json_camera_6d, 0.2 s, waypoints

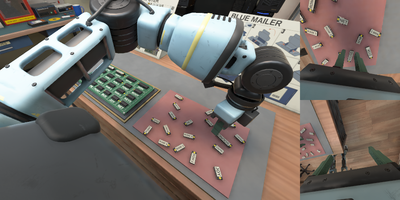R 440 118 63, 0 69 72, 77 46 -44, 110. L 215 87 397, -1 69 72, 84 -38 38, 28. Base. Head 39 46. Camera 411, 0 -69 -73
{"right": {"position": [0.440, 0.118, 0.063], "rotation": [0.633, -0.561, 0.533, 0.774, 0.458, -0.437], "gripper": 0.110}, "left": {"position": [0.215, 0.087, 0.397], "rotation": [-0.541, -0.609, 0.581, 0.841, -0.385, 0.380], "gripper": 0.028}, "base": [0.000, 0.000, 0.000], "head": [0.685, 0.811]}

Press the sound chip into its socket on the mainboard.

{"right": {"position": [0.440, 0.118, 0.063], "rotation": [0.633, -0.561, 0.533, 0.774, 0.459, -0.437], "gripper": 0.110}, "left": {"position": [0.234, 0.104, 0.393], "rotation": [-0.531, -0.611, 0.587, 0.847, -0.382, 0.369], "gripper": 0.028}, "base": [0.000, 0.000, 0.000], "head": [0.684, 0.811]}
